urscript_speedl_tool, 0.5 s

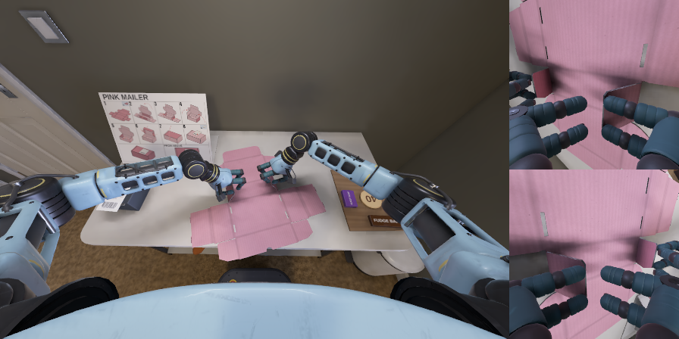R 48 582 351, -50 85 -14, -82 -52 -22, 14, tips 19 -16 107, 19 14 105, -19 15 106, -19 -15 105. L -68 581 320, 50 86 13, -83 52 -22, 16, tips 19 17 107, 19 -15 106, -19 -15 106, -19 16 106. Base. Head 0 55. Camera 637, 0 82 57, 100 0 0

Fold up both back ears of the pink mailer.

speedl(in_tool([0.001, 0.005, 0.058, -0.26, -0.01, 0.00]), a=5) # right
rq_move(241) # right
set_thumb([0.000, 0.006, 0.001]) # right
set_index([0.000, -0.008, 0.002]) # right
set_middle([0.000, -0.007, 0.002]) # right
set_ring([0.000, 0.005, 0.000]) # right
speedl(in_tool([0.000, -0.006, 0.059, 0.26, 0.01, -0.01]), a=5) # left
rq_move(238) # left
set_thumb([0.000, -0.006, -0.001]) # left
set_index([0.000, 0.007, 0.000]) # left
set_middle([0.000, 0.008, 0.000]) # left
set_ring([0.000, -0.006, 0.000]) # left
set_base([0.000, 0.000, 0.000])
set_head([0.00, 0.00])
